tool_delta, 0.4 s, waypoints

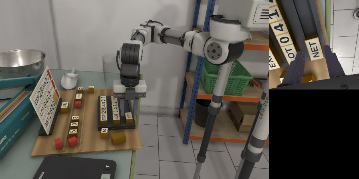R -7 456 676, -2 100 0, 100 1 10, 35. Base. Camera 521, 2 47 88, 100 -3 0

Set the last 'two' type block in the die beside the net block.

R469460481499500584500 B500500500
